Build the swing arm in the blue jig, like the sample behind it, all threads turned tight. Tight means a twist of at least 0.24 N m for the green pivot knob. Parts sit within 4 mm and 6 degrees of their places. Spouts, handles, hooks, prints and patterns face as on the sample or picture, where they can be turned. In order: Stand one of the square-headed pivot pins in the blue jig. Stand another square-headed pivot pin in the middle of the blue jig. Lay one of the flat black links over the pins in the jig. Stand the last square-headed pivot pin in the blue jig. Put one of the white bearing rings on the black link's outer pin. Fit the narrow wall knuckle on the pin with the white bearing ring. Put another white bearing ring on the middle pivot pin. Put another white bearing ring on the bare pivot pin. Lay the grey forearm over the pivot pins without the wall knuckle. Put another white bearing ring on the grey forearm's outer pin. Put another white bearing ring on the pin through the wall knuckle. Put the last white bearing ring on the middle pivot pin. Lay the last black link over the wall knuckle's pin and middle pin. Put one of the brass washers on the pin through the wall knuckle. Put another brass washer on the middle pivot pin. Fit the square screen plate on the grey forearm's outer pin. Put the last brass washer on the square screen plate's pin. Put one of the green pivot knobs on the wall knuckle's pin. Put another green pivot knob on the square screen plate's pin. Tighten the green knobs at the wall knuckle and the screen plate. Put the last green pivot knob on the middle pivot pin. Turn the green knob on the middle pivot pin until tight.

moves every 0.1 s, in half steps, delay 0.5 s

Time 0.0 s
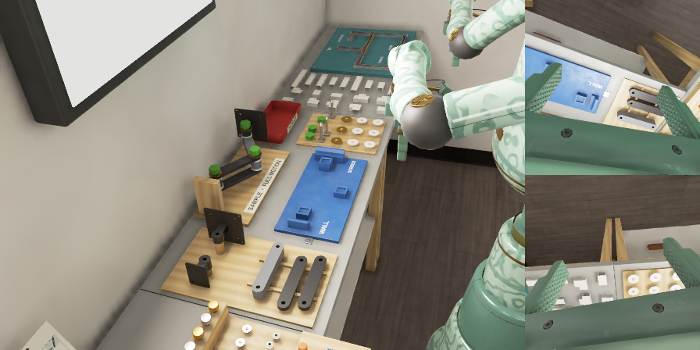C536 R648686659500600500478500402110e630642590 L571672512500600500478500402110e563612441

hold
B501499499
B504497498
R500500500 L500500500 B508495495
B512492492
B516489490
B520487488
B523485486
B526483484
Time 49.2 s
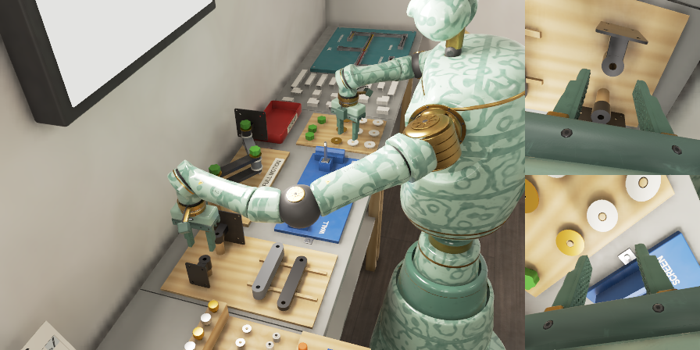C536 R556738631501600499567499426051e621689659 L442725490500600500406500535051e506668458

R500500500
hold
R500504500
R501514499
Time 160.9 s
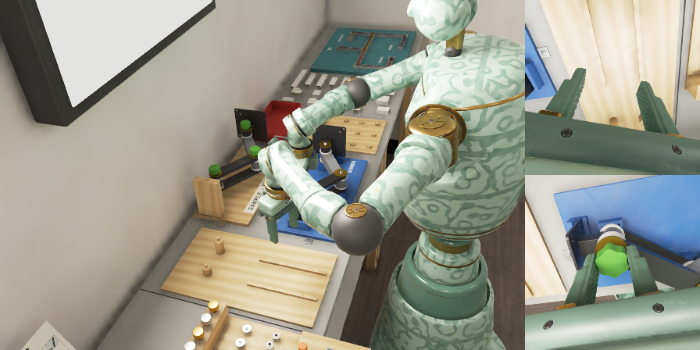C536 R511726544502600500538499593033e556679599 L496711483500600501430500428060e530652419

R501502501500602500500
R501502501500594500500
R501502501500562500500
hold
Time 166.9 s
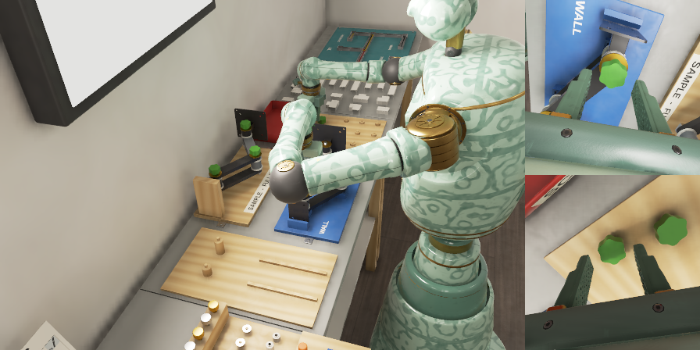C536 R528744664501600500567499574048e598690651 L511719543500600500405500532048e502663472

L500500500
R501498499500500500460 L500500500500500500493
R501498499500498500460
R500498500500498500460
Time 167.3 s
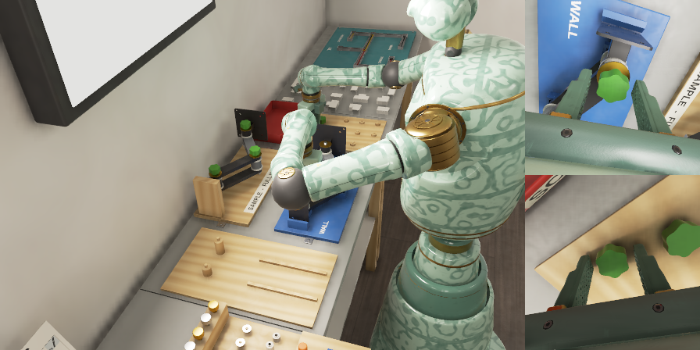C536 R528750664501600500567499574048e597692650 L511725543501600500405501532048e503667471

R501498501500500500490
R500498500500500500490
R501500499500500500490
hold
hold
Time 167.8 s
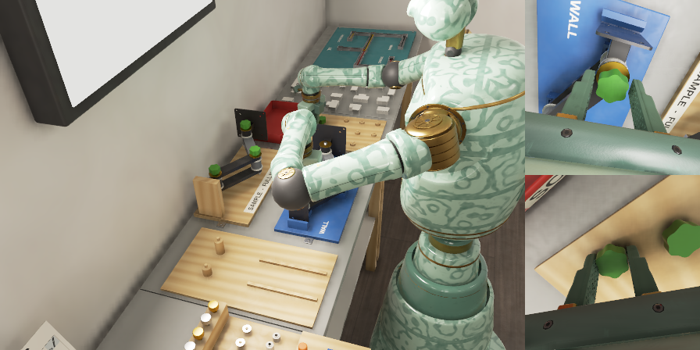C536 R528750664501600500566499575033e598692650 L510726543501600500405501532041e503667471

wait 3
R500492500500498500500 L501498499500530500460
R501482499501492499500 L501498499500564500500
R502464496501484499500 L500500500501588501500
R502448490500476500500 L500500500501600501500
R503436480500468500500 L500500500500604500500
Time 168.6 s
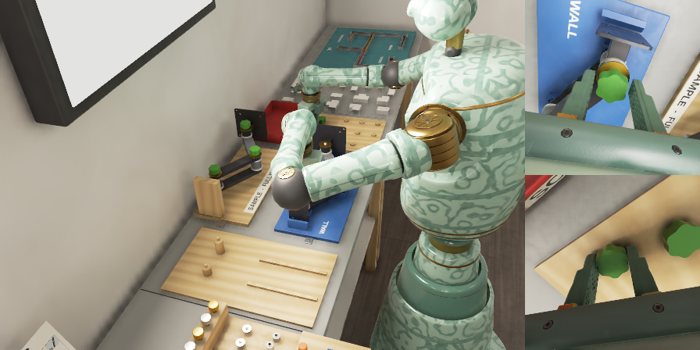C536 R528750664501600500566499575033e598692650 L510725543501600500405501532041e503667471

R505434473499464499500 L500500500500606500500
R505434465499462499500 L501500499501606501500
R507438458499462499500 L501500499501606501500e508526500
R507440452500460500500 L500500500500606500500
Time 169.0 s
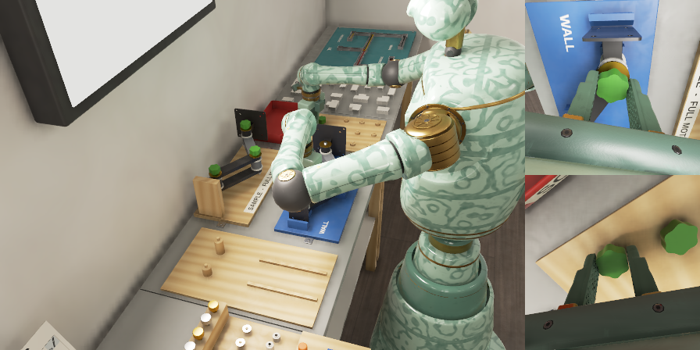C536 R528747664502600501562498578033e598691650 L511725543500600500424500565033e503669471

R509446445499460499500 L501500501500608500500
R509448442499462499500 L501500501500608500500
R509454439499462499500 L500500500500606500500
R509458437499462499500 L500500500501606499500
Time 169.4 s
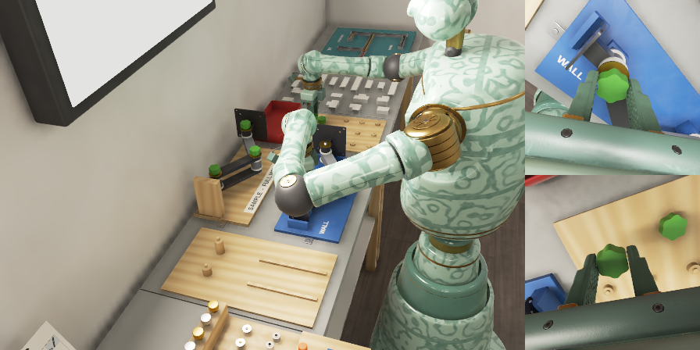C536 R528733659501600501541499591033e599686654 L511725543500600499489501599033e504673471

R510460432499462499500 L500500500501606499500e513530499
R512464431499462499500 L501500499501606501500
R511468430499462499500 L503500500501606501500
R511474427497462500500 L501500501500608500500
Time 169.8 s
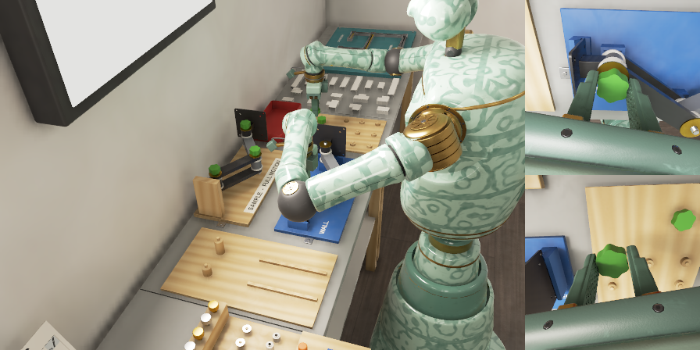C536 R530722648501600501514499599033e599682656 L511726543500600499561501579033e506677472

R511478427497462500500 L500500500499600499500
R512482428500460500500e475484494 L500500500501564499500
R511488427500462500500 L500500500501526499500
R512496428499464499500
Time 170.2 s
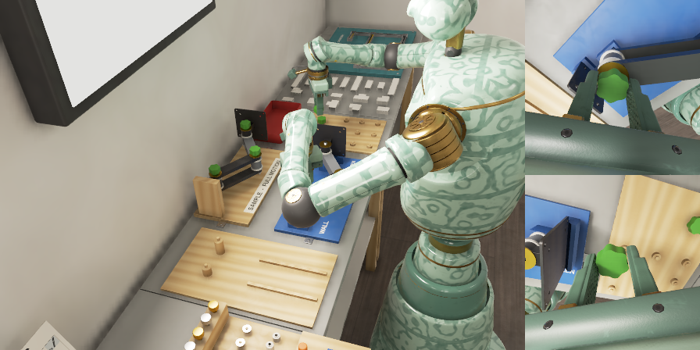C536 R532714635501600501487499599033e596678657 L510726543499600499599501516033e508682472

R510506432499466499500
R510522444500468500500
R507532458500470500500e489520483
R505530473499476501500
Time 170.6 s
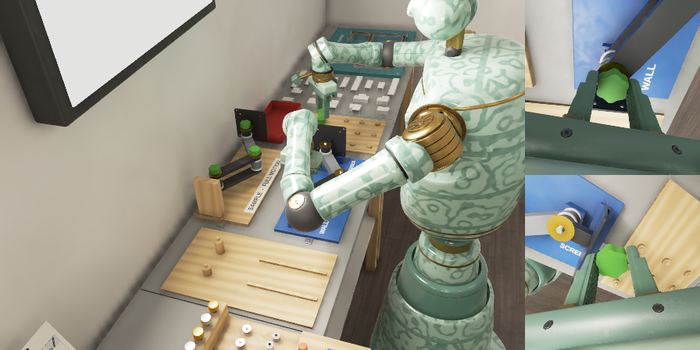C536 R534709620501600501460499591033e591675656 L510726543499600500588500453033e510686473

R502522487499486501500
R502512496499494499500
hold
R501500499500500500500
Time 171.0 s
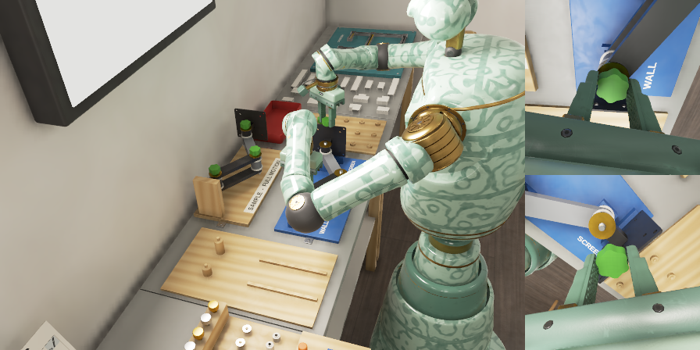C536 R536710606501600501438500579033e586676652 L510726543500600500587500451033e510686473

hold
hold
hold
hold
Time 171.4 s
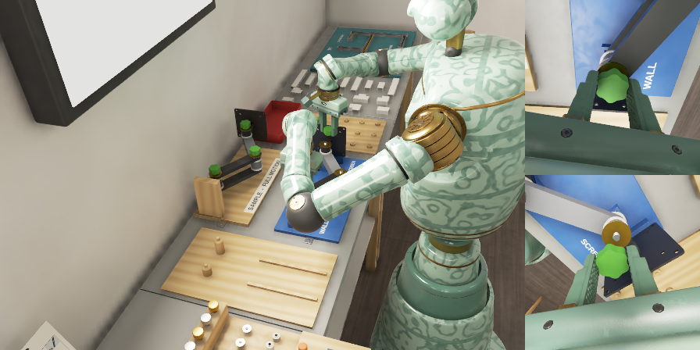C536 R536715602501600501429500571033e586680650 L510726543500600500587500451033e510686473

R493508501
R486518500
R486526500
R490526501
R496522501
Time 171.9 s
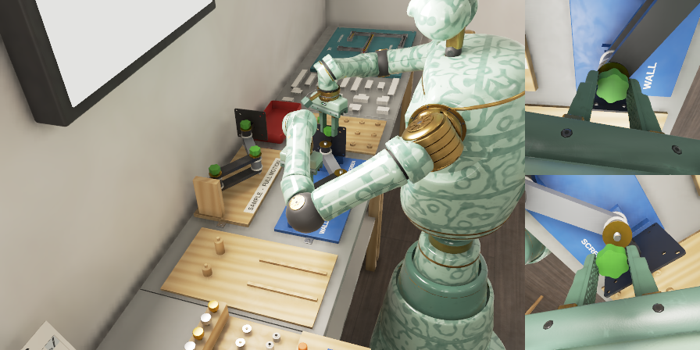C536 R536715602501600501429500571033e586680650 L510726543500600500587500451033e510686473

R499516499
R499510499
R500508500
hold
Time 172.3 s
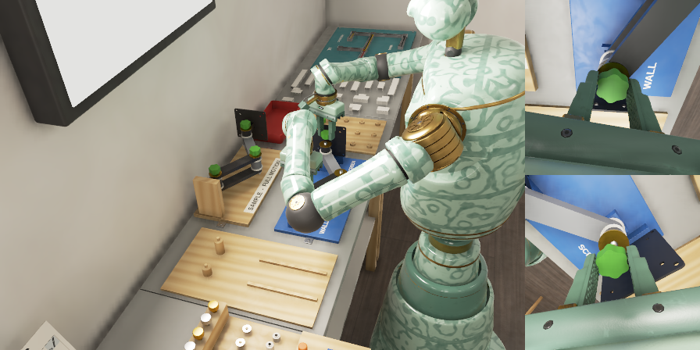C536 R534720602501600500429501571033e586683648 L510726543500600500587500451033e510686473

hold
hold
R500502500500532500500 L503500500500468500510e499498501
R500502500500566500500 L503500500500432500508
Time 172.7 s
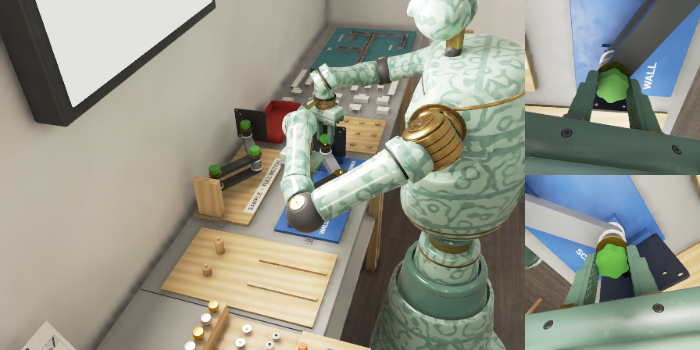C536 R533723602501600501429500571033e586686646 L510726543500600500587500451033e510686473

R501502499500592500500 L500500500500406500500
R501502499500604500500e498478510 L500498500500394500500
R501502499500610500500 L500498500500386500500
R503502500500612500500 L500498500500384500500e490480498
R501502499500614500500 L500500500500384500500
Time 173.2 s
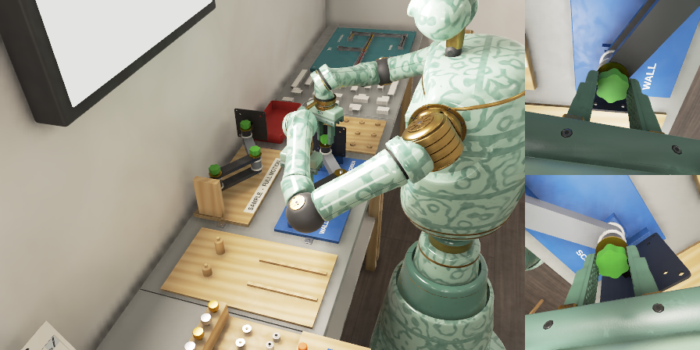C536 R533723602501600501435500576033e586686647 L510726543499600500591501458033e510686473

R500502500500614500500 L501500499500384500500
R500502500500612500500e498480507 L500498500500386500500
R503502500500612500500 L501498499500386500500
R503502500500610500500 L500500500500386500500
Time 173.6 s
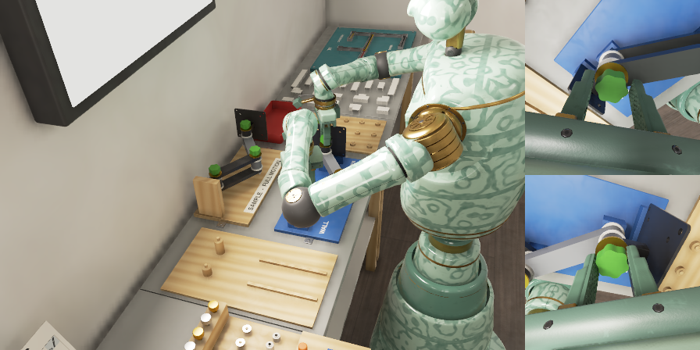C536 R533723602501600500499500600033e586681649 L511726543499600500596501529041e508681472

R501502499500612500500 L500498500500384500500e494482500
R501502499500612500500 L500498500500386500500
R500502500500612500500 L501500499500386500500
R501502501500612500500 L500500500500386500500
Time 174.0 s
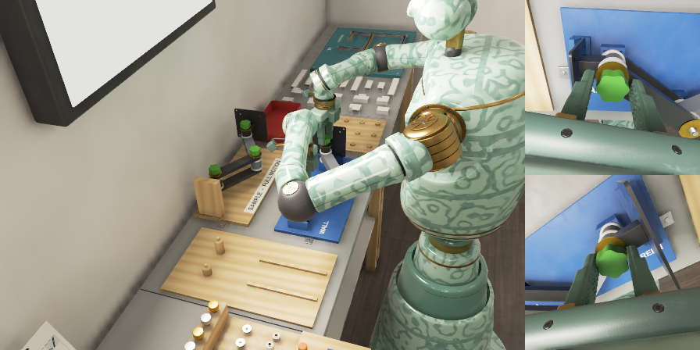C536 R533723602501600500572499570033e585675651 L511726543500600499543501590041e506676472

R501502501500612500500e498484504 L500498500500384500500
R501502501501612501500 L500498500500386500500
R501504501500612500500 L500498500500386500500
R501504501500612500500 L501500499500386500500
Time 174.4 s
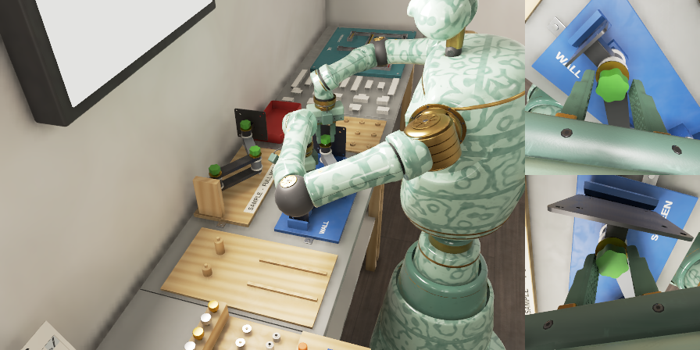C536 R533723602501600500600499498033e584670653 L511726543500600500463500593041e504672471

R501504501500612500500 L500500500500384500500e497484503
R501504501500610500500 L501500501500386500500
R501504501500610500500 L501498501500386500500
R501504501501612499500 L500498500500386500500
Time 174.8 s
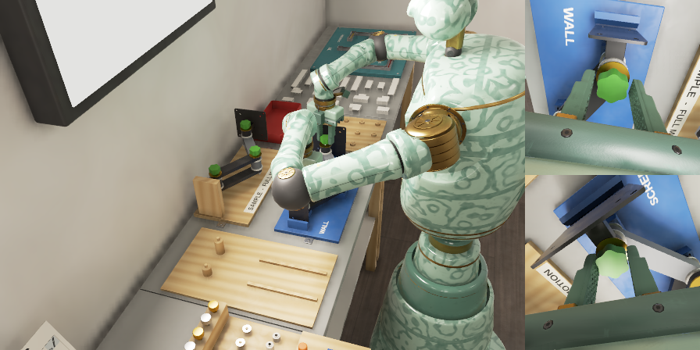C536 R533723602501600499568499427033e584666654 L511726543500600500407500536041e503667472

R501504501501612499500e493482498 L500500500500386500500
R501504501503610500500 L500500500501386499500
R501504501501604501500 L500498500501392499500
R501504501500566500500 L500498500500430500500
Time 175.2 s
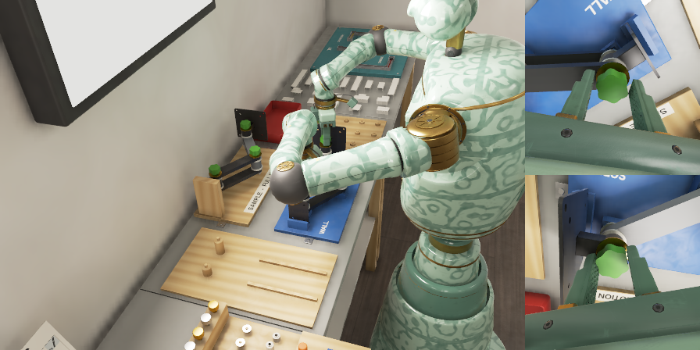C536 R533723602500600499495499400033e583661654 L511726543500600500410500457041e502663472

R501504501500528500500
L501500501500496500500
hold
R500500500500500500500
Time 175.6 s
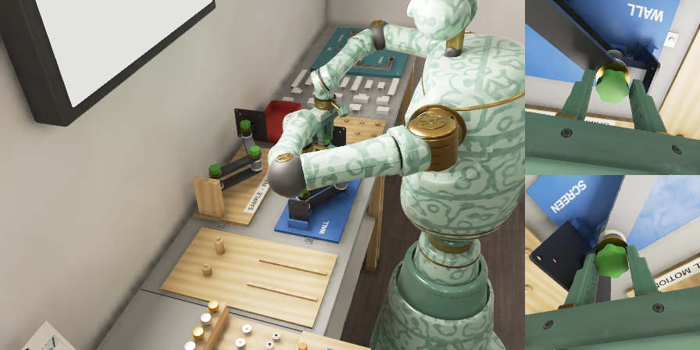C536 R533723602500600500425500434033e582657654 L511726543500600500470500404041e501658473

hold
hold
hold
R500498500500500500500
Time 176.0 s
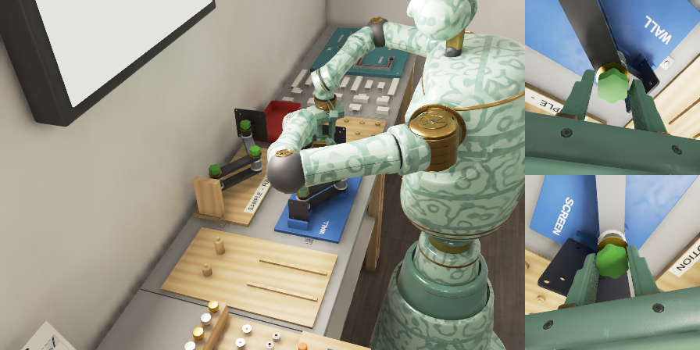C536 R533723602500600500408500460033e582655654 L510726543500600500501500400041e501656473

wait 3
R501500499500494500510 L501498499500506500460
R503502500500464500508 L501498499500532500500
R503504500501432499500 L501500499500564500500
R501502501501408499500 L500500500500590500500
R500500500500394500500 L500500500500606500500
R501500499500386500500 L500500500500612500500
